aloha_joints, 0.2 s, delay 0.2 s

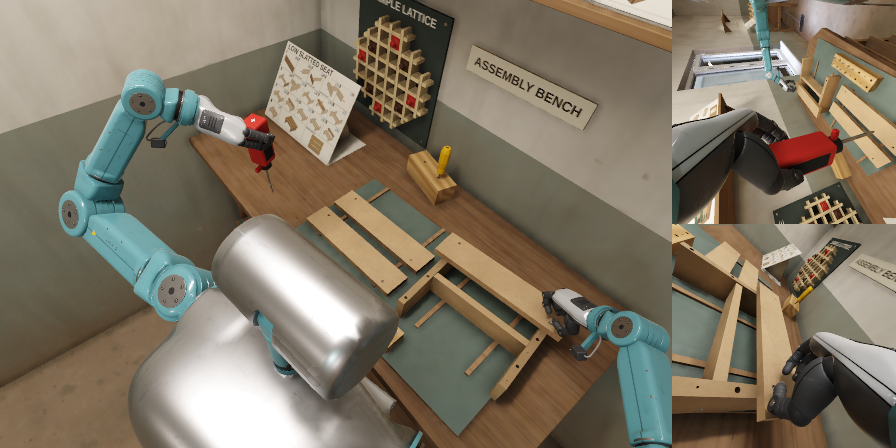R joints 80 57 -74 80 103 -52 -37, 589 -302 124, 10 6 -99, 64 76 11, 8, tips 17 31 106, 18 63 108, 6 44 74. L joints 125 95 -65 115 124 -77 -70, 373 377 451, 79 5 -62, -7 100 0, 36, tips 16 -21 124, 23 -72 126, 7 -71 125. Torso joints 310. Base. Camera -44 -172 959, 50 40 -77, 63 -78 0
[2.178, 1.662, -1.130, 2.016, 2.167, -1.350, -1.228, 0.37, 0.016, -0.021, 0.124, 0.023, -0.072, 0.126, 0.007, -0.071, 0.125, 1.393, 0.999, -1.289, 1.403, 1.790, -0.901, -0.639, 0.08, 0.017, 0.031, 0.106, 0.018, 0.063, 0.108, 0.006, 0.044, 0.074, 0.310, 0.000, 0.000, 0.000]

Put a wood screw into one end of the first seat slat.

[2.177, 1.664, -1.132, 2.019, 2.166, -1.347, -1.228, 0.21, 0.020, -0.057, 0.111, 0.021, -0.052, 0.120, 0.006, -0.053, 0.118, 1.451, 1.009, -1.304, 1.414, 1.804, -0.938, -0.616, 0.08, 0.017, 0.030, 0.106, 0.018, 0.063, 0.108, 0.006, 0.044, 0.074, 0.312, 0.000, 0.000, 0.000]
